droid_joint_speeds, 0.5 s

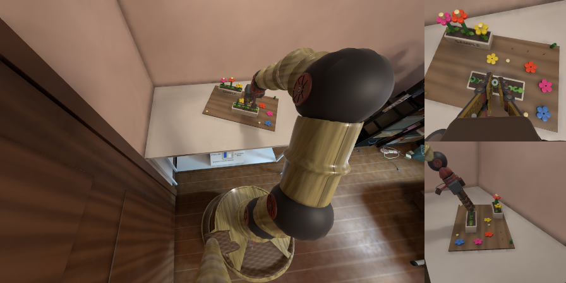R joints 14 2 27 101 2 21 -3, 646 -154 113, 48 -11 -87, -24 -97 -1, 11. Torso joints 14. Camera 42 178 730, 50 -9 -86, -18 -98 0

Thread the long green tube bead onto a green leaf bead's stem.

[0.00, 0.03, 0.03, 0.00, 0.00, -0.05, 0.00, 0.83, 0.000]
